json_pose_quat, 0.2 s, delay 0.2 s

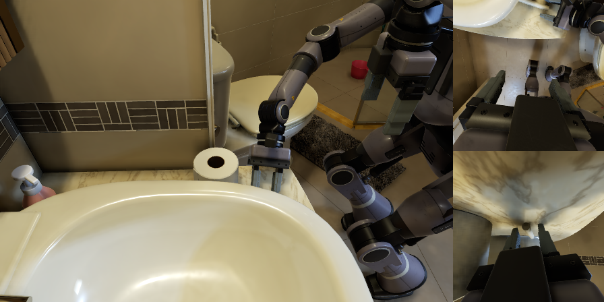R 508 205 22, 14 70 -70, -99 6 -14, 40. L 325 240 300, 0 0 -100, 0 -100 0, 94. Camera 616 700 630, -2 -74 -68, -100 3 0
{"right": {"position": [0.508, 0.205, 0.022], "rotation": [0.320, -0.651, 0.655, 0.214], "gripper": 0.040}, "left": {"position": [0.325, 0.240, 0.300], "rotation": [0.000, 1.000, 0.001, 0.001], "gripper": 0.094}}

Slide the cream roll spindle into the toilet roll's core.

{"right": {"position": [0.508, 0.205, 0.016], "rotation": [0.319, -0.650, 0.656, 0.214], "gripper": 0.000}}
